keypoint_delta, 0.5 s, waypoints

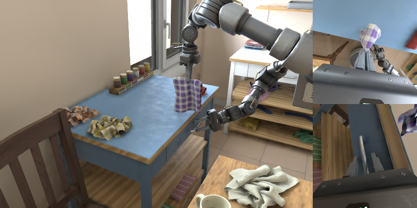R 208 719 1247, -95 26 -18, -29 -94 16, 37. L 146 432 1195, 0 100 0, 50 0 87, 3. Base. Camera 1385, 0 43 90, 100 1 0

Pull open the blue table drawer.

R499499500489466509510536497 L500500500498500496502500504 B500500500
